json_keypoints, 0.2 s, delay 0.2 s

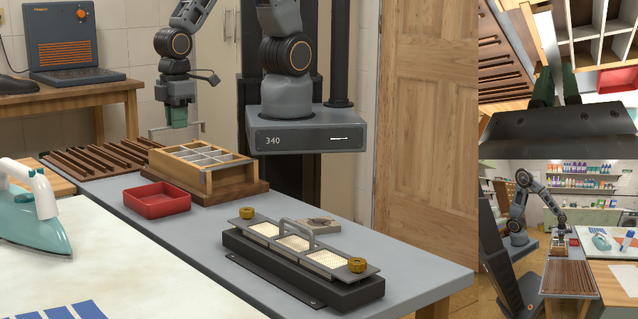R 269 -287 131, 1 0 -100, 85 53 1, 15. Base. Camera 1791 -193 460, -96 3 -27, 4 100 -2
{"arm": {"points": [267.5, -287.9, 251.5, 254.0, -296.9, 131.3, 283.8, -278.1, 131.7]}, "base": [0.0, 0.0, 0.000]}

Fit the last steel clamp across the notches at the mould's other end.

{"arm": {"points": [218.3, -297.1, 223.7, 210.1, -303.0, 103.7, 227.4, -292.0, 103.8]}}
